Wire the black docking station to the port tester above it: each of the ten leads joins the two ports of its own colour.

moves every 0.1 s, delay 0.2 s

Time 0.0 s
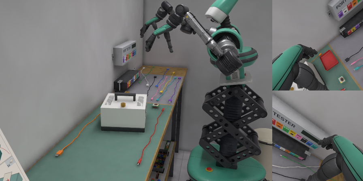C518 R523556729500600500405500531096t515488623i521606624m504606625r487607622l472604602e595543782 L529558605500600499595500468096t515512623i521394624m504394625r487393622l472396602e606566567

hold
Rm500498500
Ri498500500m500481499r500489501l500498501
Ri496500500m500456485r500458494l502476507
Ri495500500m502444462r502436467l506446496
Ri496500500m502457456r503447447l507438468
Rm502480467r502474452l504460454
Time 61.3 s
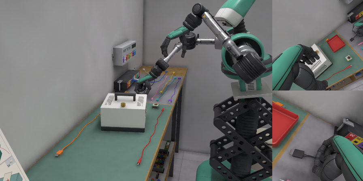C518 R509634643493597478405500531000t518538607i519552608m507544567r490542560l479540554e585561711 L544558573500600500596500473060t515491625i521415626m504415625r488414622l473413610e606558509

R500500500
hold
hold
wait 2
Rm500500501
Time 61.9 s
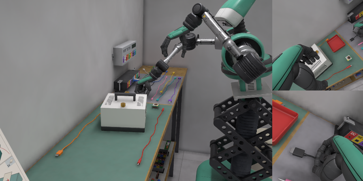C518 R509635643493597478405500531000t518538607i519552608m507544568r490542560l478540555e585561711 L544558573500600500596500474060t515491625i521415626m504415625r488414622l473413610e606558509

Rt500501499i500499499r500500501l501500501
Rt500497499i499505499m499500504r500500502l500500502
Rt500493500i499510499m499500506l500500503
Rt500492501i499511499r500500502l500500502
Rt500494501i499508500m500500503r500500502l500500502
Rr500500502
Rr500500502
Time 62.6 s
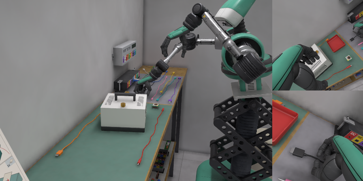C518 R509635643493597478405500531006t518531607i518562607m506544574r490542563l478540557e585561711 L544558573500600500596500474060t515491625i521415626m504415625r488414622l473413610e606558509

Rl501499501
Rr500499501
Rr500499501
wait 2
R500496500r500500501
R500491500
R504485496
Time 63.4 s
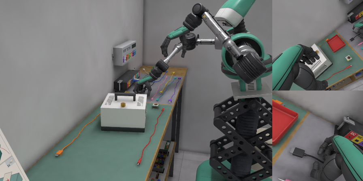C518 R509635643493597478405500531009t518530607i518564607m506544574r490541565l479539559e585561711 L544558573500600500596500474060t515491625i521415626m504415625r488414622l473413610e606558509

R510482491
R511483490
R509487492
R505493495
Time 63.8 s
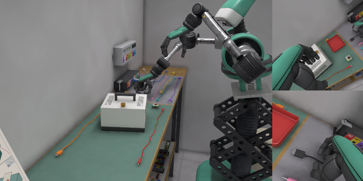C518 R511629641493597478405500531009t518530607i518564607m506544574r490541566l479539559e585557712 L544558573500600500596500473060t515491625i521415626m504415625r488414622l473413610e606558509

R502497498
hold
hold
R500499499498499501500t499497499i499503500
